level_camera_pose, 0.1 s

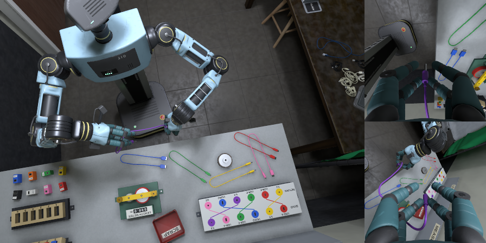R -191 769 139, 75 67 0, 61 -68 -41, 23, tips 19 -19 131, 19 20 131, -19 11 131, -19 -10 131. L -57 1036 238, -30 95 -3, 8 -1 -100, 24, tips 19 20 131, 19 -20 131, -19 -12 130, -19 12 130. Base. Camera 1209, 0 97 25, 100 0 0
R452692285575567500561432459023t500500500i500500500m500500500r500500500 L486759309470595497508499400024t500500500i500500500m500500500r500500500 B500500500

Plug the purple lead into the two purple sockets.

R447704287567574497573433491023t500499500m500485493r500515493 L486759310469595498508500400024t500501500m500516492r500484493
